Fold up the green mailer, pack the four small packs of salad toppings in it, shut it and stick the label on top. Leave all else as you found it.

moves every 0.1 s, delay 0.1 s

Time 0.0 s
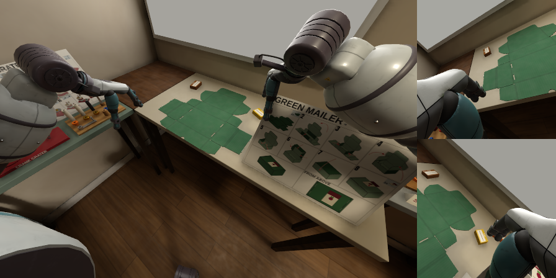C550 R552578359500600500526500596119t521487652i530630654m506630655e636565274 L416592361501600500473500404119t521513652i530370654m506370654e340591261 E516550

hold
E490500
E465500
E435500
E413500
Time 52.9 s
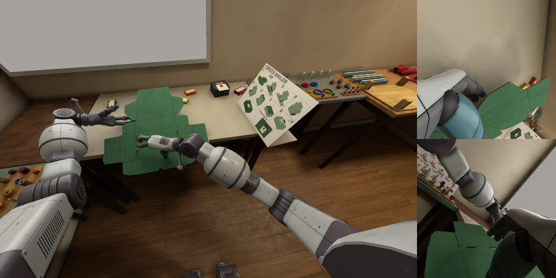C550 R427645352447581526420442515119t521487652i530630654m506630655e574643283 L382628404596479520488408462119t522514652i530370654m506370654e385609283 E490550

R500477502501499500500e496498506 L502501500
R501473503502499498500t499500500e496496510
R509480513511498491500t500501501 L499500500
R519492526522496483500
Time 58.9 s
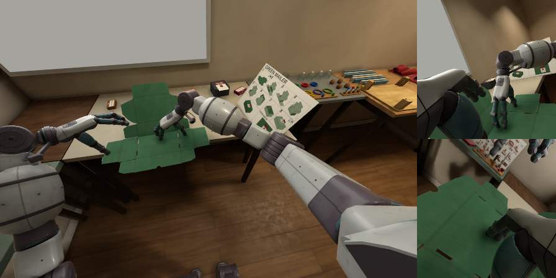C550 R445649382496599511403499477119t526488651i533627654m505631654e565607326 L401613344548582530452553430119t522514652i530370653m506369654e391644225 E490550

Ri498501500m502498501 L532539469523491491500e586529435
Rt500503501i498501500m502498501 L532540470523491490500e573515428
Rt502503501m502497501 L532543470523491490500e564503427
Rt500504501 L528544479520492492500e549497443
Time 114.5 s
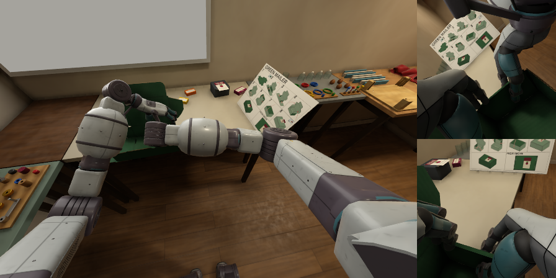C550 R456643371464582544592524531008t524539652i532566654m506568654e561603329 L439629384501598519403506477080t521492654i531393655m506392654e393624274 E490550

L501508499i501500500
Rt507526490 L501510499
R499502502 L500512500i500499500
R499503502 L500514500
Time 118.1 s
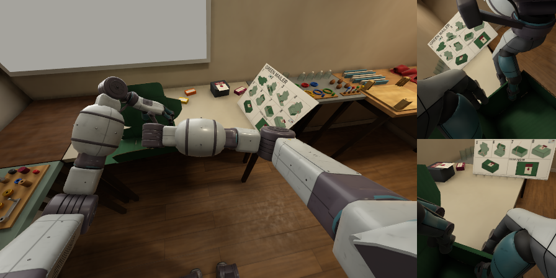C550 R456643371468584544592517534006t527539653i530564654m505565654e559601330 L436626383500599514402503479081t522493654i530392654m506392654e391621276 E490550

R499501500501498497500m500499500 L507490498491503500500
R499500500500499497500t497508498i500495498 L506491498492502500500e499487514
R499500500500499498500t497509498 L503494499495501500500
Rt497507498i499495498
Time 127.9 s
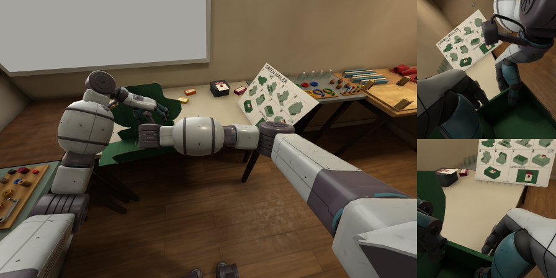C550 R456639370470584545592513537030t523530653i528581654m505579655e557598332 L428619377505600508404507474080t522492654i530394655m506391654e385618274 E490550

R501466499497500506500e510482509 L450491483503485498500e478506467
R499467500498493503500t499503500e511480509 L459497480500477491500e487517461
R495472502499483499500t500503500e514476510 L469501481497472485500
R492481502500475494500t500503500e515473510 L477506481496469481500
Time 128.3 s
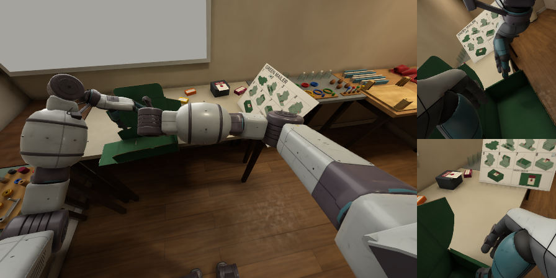C550 R455625370462583541588519543029t521532653i530581654m505582655e562589336 L409614370508599513414513451080t522493654i530392655m506392654e376620261 E490550

R490491503500470490500e516471509 L481508481495469480500
R488497503501467489500e515472508 L482508481495469480500
R487500503502466488500e515473507 L482507481495468480500
R488502502502466488500e513475506 L483509480495468480500
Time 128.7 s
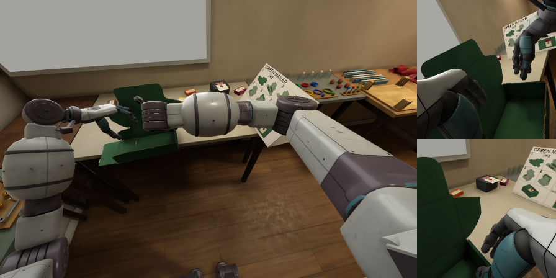C550 R451621371460589524563508577026t522535653i530581654m505582655e568577340 L401616363530594515451529418080t522493654i530392655m506392654e379631243 E490550

R487500502502466488500e511475505 L483507480495469480500
R487501502502466488500e510476505 L483508480495469480500
R487502502502466488500e508476504 L483508480495468480500
R486502502502466488500e505477504 L484509479495468481500
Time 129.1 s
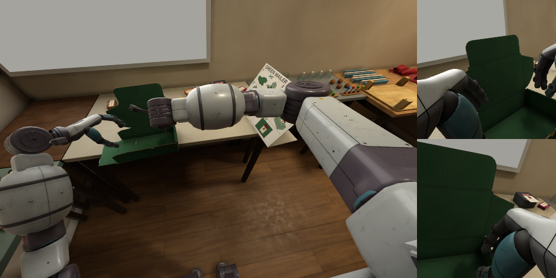C550 R445621371470595509519497598026t522535653i530581654m505582655e572566343 L394618355548583527502529404080t522493654i530392655m506392654e390642226 E490550

R486500502502466488500e502477504 L485507479495469481500e547523477
R486503501501466488500e499479504 L485509479495469480500e551521483
R486504502501466488500e495479504 L485508480495468480500e548517486
R486508501502467489500e492482504 L489506485496476486500e530510487
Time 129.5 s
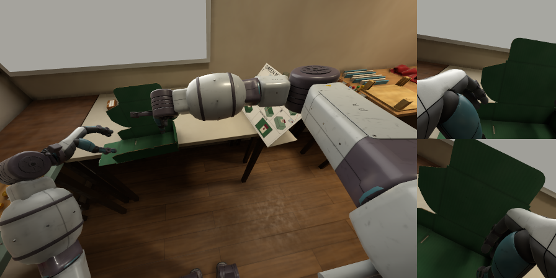C550 R440622371487599501469495595026t521535653i530581654m505582655e572556344 L387620346554570546552515416080t522493654i530392655m506392654e409652216 E490550

R486515501502470490500e488488503 L496504493498489494500e511504492
R489524501501479493500e489499502
R495532501500490497500e493512500
R499537500e496521498
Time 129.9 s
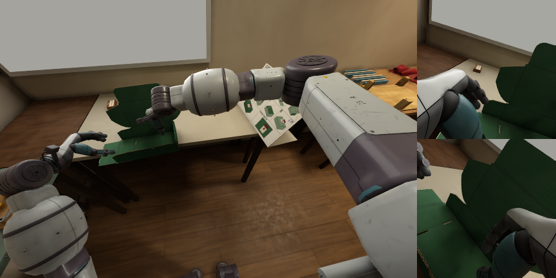C550 R436629371500600501436500577026t521535653i530581654m505582655e567550346 L385621344553567553566507425080t522493654i530392655m506392654e417655213 E490550

R501537499e497522497
R501532500
R500527500500500500500
R499520500
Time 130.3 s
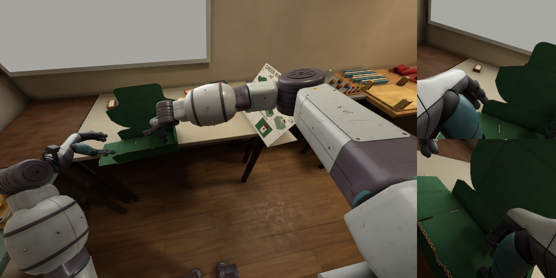C550 R436643371500600500436500577026t521535653i530581654m505582655e566558345 L385621344553567552565507425080t522493654i530392655m506392654e416655213 E490550

R500517500
R501512500
R501507499
hold
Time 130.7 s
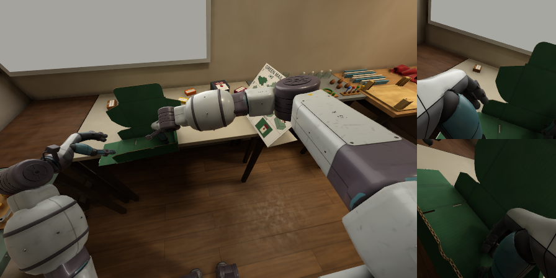C550 R436649371500600500436500577026t521535653i530581654m505582655e565563344 L386621344553567552565507425080t522493654i530392655m506392654e416655213 E490550

hold
Rt500499501
Rm501499500
hold
L499500502
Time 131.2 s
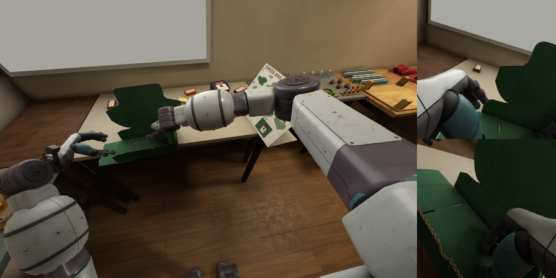C550 R436649371500600500436500577025t521536653i530581654m506581655e565563344 L386621344553567552565507425080t522493654i530392655m506392654e417655213 E490550

hold
Rt500498500
Rm499500500
hold
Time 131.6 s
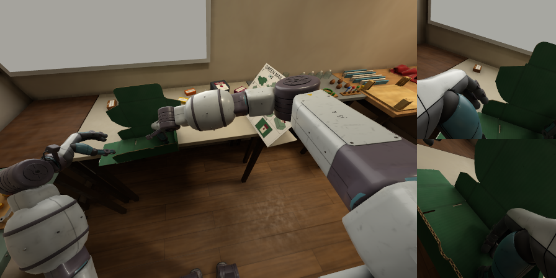C550 R436649371500600500436500577025t521536653i530581654m506581655e565563344 L385621344553567552565507425080t522493654i530392655m506392654e416655213 E490550

Rt500498501 L500502501t500503500i500497500m500497500
R500506500 L497511502t500506500i500493500m500494500
R500508500t500497501 L495520502t500509500i500491500m500491500
R500510500 L493525503t500510500i500490500m500490500
R500511500 L493524504t500511499i500492500m500489500
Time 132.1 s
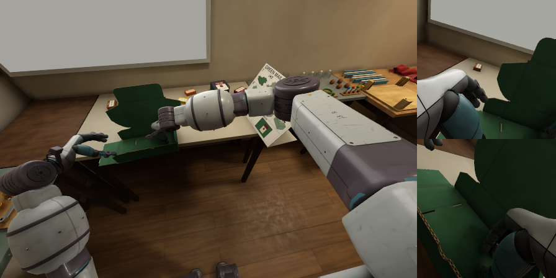C550 R436649372500600500436500577025t521535653i530581654m505581655e565563344 L384625345553567552565507425093t521498654i530385655m506386655e417655212 E490550

Rm501501500 L493524504t500510499i500491500m500489500
Ri500501501 L493523505t500508498i500492499m500491500e492498489
L492519511i500495499e482495490
L491513519e484496503
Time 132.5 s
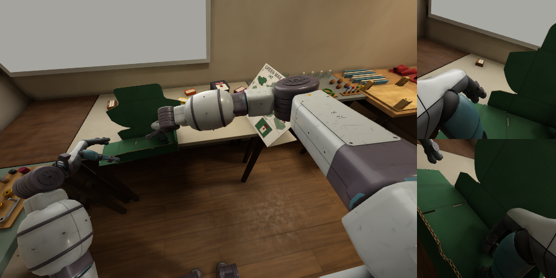C550 R435649372500600499436501577026t521535653i530581654m506581654e564563345 L382635346553567552565507424119t521512652i530372654m506372655e417655208 E490550

L491507528500499500500t500501500
L493503534
R501512500i500502500m499500500 L496500536500503500500
L502501532500509500500t501497501
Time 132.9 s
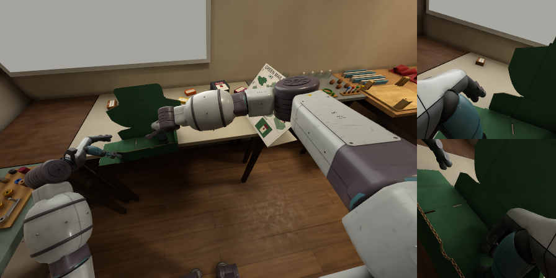C550 R435648372500600500436500577026t521535653i530580655m506582655e564564345 L378638356553567552565507425119t521517651i530370654m506370655e411653214 E490550

Rt501497500 L509501523500519500500t501496501
Ri500502501 L514501514500525500500e466484518
L508500507500517500500t501497501
R501511499 L503500503
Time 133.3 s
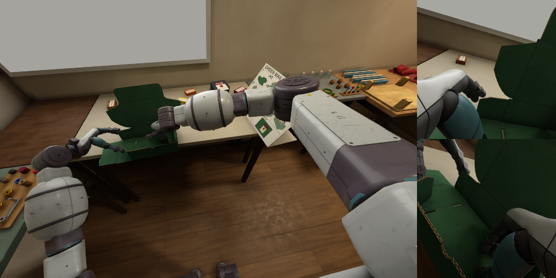C550 R435649372500600500436500577026t521534653i530580654m505581654e565564345 L383639365564567537545507411119t521514652i530370654m506370655e399648224 E490550

Rt502498501i501504501 Lt502499501
hold
hold
Rt502498502i500504501
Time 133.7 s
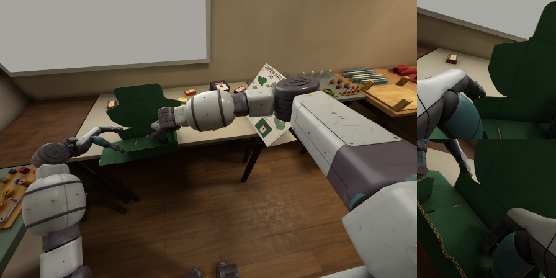C550 R435649372499600500436499577026t521535653i530581655m505581654e565564345 L383638366566567534540507409119t521513652i530370654m506370655e397647225 E490550

L500501501500500500500t501497501i500502501m500502500
L501501497t500494501i500505501m500505500
Rt502497501 L503501494499500501500t500491501i500508501m500508500
Rt502496501i500503500 L504501492499500502500t500490500i500509500m500510500
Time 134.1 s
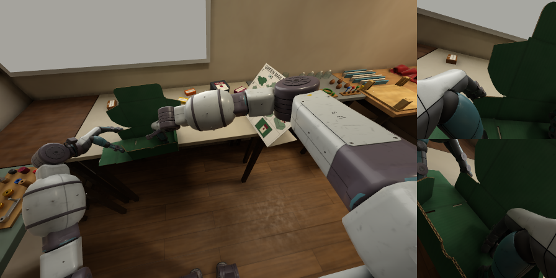C550 R435648372500600500436500576025t521536654i530581655m505581654e565563345 L384638365566567534540507409117t521510653i530373654m506372655e398647224 E490550

L504500492499500502500t501489500i500498500m500511500
L505500494499499503500t501490500m500511500
Rt502496500 L506500497498499503500t501495500i500497500m500499500
Ri500502501 L508500499498499503500i500501500m500499500
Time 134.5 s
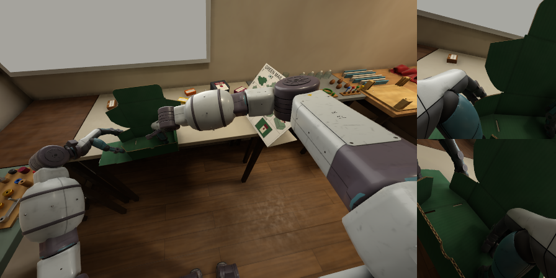C550 R436648372500600500436500576026t521536654i530582654m505581654e565563345 L385638361563570533540507409098t520497653i530374655m506384655e398648221 E490550

L508500500498500503500t502488501i500509502m500503500
Rt502496501 L510501500498500504500t502476500i500517503m500510500
L512501501498501504500t503469497i500522503m500512499
L515501503498502505500
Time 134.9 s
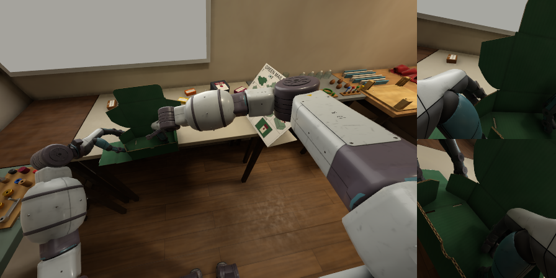C550 R435649372500600500436500576026t521534653i530581655m505581654e565564345 L389638360559574532540507409080t520485654i530381656m506388655e398648220 E490550

L516500505498502505500t502484496i500516498m500511499
L516500505497502505500t500506501i500509497m500504500
L517500505497502505500t500517503i500502498m500499501
L520500506498503505500t500521503i500496499m500495501
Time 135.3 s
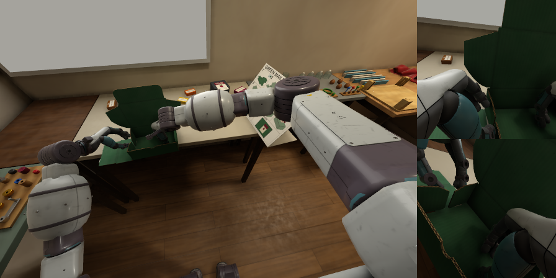C550 R435649372500600500436500576026t521535653i530581655m505581654e565564344 L395638361554579528538507408041t522462650i529402656m506400654e398647221 E490550

Rt503497501 L522501507498503504500t500516502i501494500m500495501
L524501508498502504500t500512501i501495500m500496500
L523500508499502504500t501508500i501495500e508502510
L514501506t501506500m500498500
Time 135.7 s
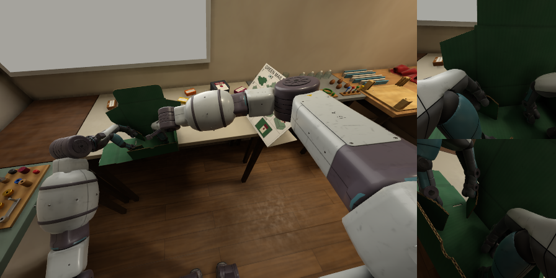C550 R435649372500600500436500576026t521535653i530581655m505581654e565564345 L404638363550583524534507406068t521483654i529397655m506394655e399647225 E490550

L505501503t501505500i500497500
Lt500504500i500498500
hold
Lt500503500
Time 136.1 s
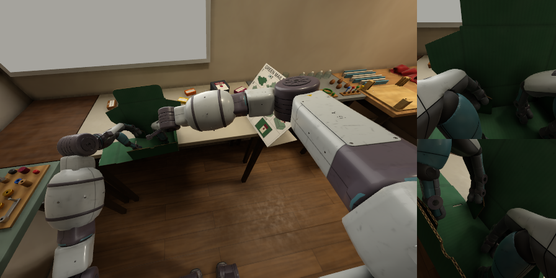C550 R435649372500600500435500576026t521535653i530581655m505581654e565564345 L408637364548584524533507406076t521489654i530393655m505393655e400648226 E490550

Rt503496502 Li500499500
hold
hold
Rt503496501 L498502502m500498500
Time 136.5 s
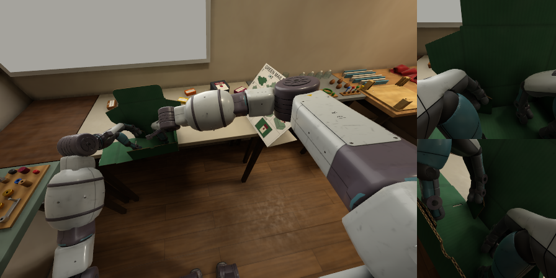C550 R435649372500600500435500576026t521535654i530582655m505581654e565564345 L408637364548584524533507406078t521491654i530392655m505393655e400648226 E490550

L498503502
hold
Rt503495501 L499502501499500500500
Ri499502500
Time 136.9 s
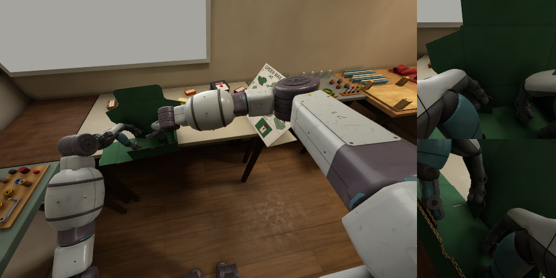C550 R435649372500600500435500576026t521535654i530582655m505581654e564563345 L407638364548584524533508406079t521491654i530392655m505393655e400648226 E490550

hold
L498493501500501500500t500502500
Ri500501500 L494476500500501501500t500503500i500498500m500498500
L490465497502506504500t500504500i500497500m501497500
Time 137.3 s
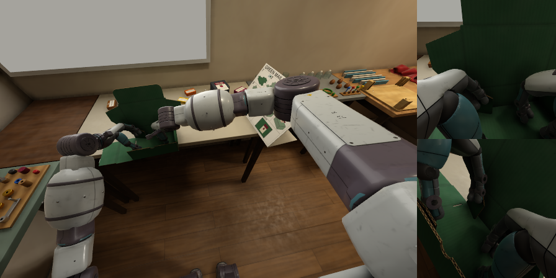C550 R435649372500600500435500576026t521535653i529582655m505581654e564563345 L407637364548585523533507406079t521491654i530392655m505392655e399648226 E490550

L488468492506516509500
L487479488509524513500m500498500
Ri500500501 L487488486510528515500e465481488
L488494485511529516500e469482487
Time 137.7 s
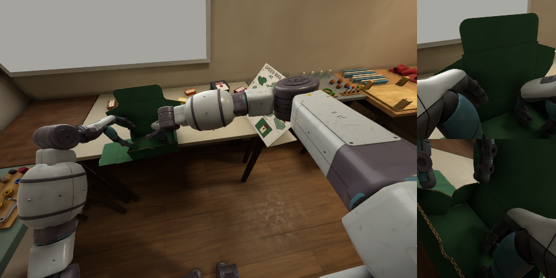C550 R435649372500600500435500576026t521535653i529582654m505581654e564563345 L402624361542589521512518402085t521495654i530389655m506389655e387641227 E490550

L489498485511530516500e471482487
Ri501501500 L489500485511530516500e472482489
Rt503496500e499503500 L489501485511530517500e475482491
L489502484510530517500e477482493
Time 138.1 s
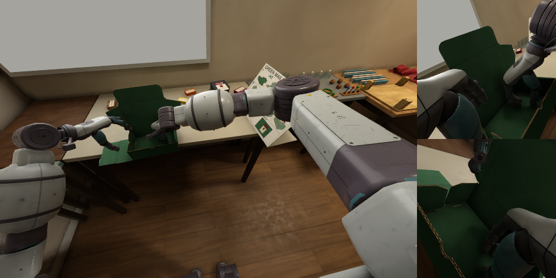C550 R435648372500600500436500576026t522534654i530581655m505581654e565563344 L397622354528594522465531411086t521495654i530389655m506389655e374633222 E490550

L489501484510530516500e479482495
Rt501497501 L489502484510530516500e481483495
Rt500503500i500498500m500499500 L489503484511530517500e482484495
Rt500508499i500495499m501497499 L488504483512529518500e484484493
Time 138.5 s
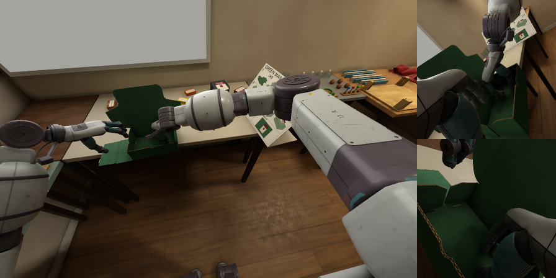C550 R435649372500600500436500577027t522534653i530581654m505581654e565563345 L392622347514595528425529441086t521495654i530389655m506389655e365626219 E490550

Rt501512498i500492498m501496499 L487505481512528518500e486486489
Rt501510498i500493498 L485508480514526518500
Rt501507499i500499500m500499500 L483514478518524518500
Rt501504500i500503501m500501501 L483520477521517516500e512512459
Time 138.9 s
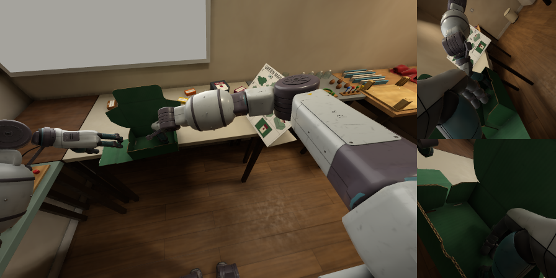C550 R436649371500600500436500576018t521537652i530575653m506578654e564563345 L386623339503590544403513480086t521495654i530389655m506389655e360621213 E490550

Rt501502500m500502500 L483524478522506512500e538535454
Rt501501500i500504501 L483529480523499507500e553542450
Rt501500500m500502500 L483532480526495505500e563540445
L481535479529492504500e575538444
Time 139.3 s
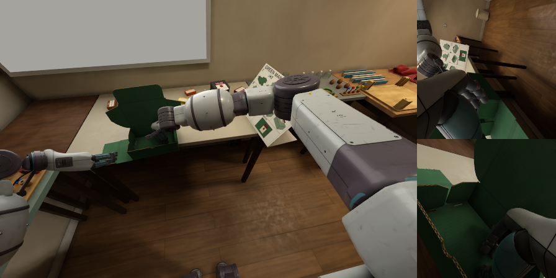C550 R436649371500600499436501576020t520537652i530576653m506579654e564562345 L379631331496570571400498496086t521495654i530389655m506389655e372631194 E490550

Rt501500501i500503501 L480540478530490504500
L480543479530489503500
Rt501499501m500501501 L482548485527490503500
Rt501499500 L487553495518493502500
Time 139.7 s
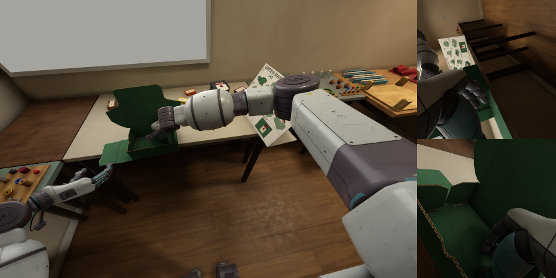C550 R436649372500600500436500576022t521537653i530578654m506580654e564563345 L370644323483533593402498482086t521495654i530389655m506389655e405646175 E490550

Ri500503500 L492548504510496501500e529510507
L496528506e510504504
Le502501500
L500501501499499500500
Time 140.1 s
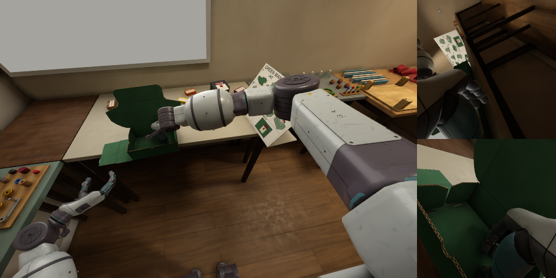C550 R435649371500600500436500576024t521536653i530579654m506580654e564562345 L366661322476515596403500476086t521495654i530389655m506389655e420651176 E490550

Rt501502500i500500501
Rt501503500i500499500m499500500 L500502501
hold
Rt501502500
